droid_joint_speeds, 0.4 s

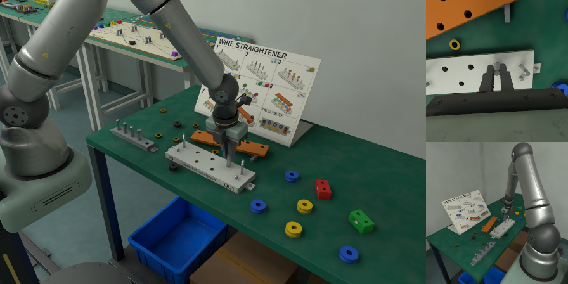R joints 40 34 -5 111 20 30 -62, 425 -331 64, 17 1 -99, 2 -100 0, 11. Torso joints 483. Base. Camera -240 -802 627, 66 53 -54, 63 -78 1

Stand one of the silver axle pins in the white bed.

[0.02, 0.06, 0.02, 0.00, 0.02, -0.06, -0.02, 1.00, 0.000, 0.000, 0.000, 0.000]
